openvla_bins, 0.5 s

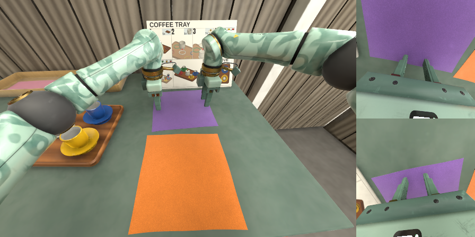R 117 -79 514, 0 70 71, 12 71 -70, 40. L -83 -63 499, 1 69 72, 12 72 -69, 40. Base. Head -6 46. Camera 343, 0 -70 -72

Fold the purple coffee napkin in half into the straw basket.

128 137 137 126 128 128 93 128 137 137 129 127 127 93 128 128 128 128 128
